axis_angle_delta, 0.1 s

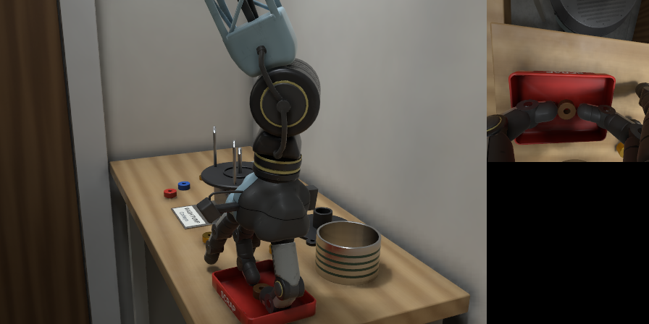R 461 -330 12, -5 11 -99, 21 97 10, 26, tips 0 -26 158, 30 103 172, 0 23 160, -30 103 172. Camera 51 -839 409, 57 76 -31, 80 -60 0

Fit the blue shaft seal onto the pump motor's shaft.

position: 0.0 0.0 0.1; gripper: 2.6; thumb: 0.0 0.1 0.0; index: 0.0 1.8 -1.2; middle: 0.0 0.1 0.0; ring: 0.0 1.8 -1.2
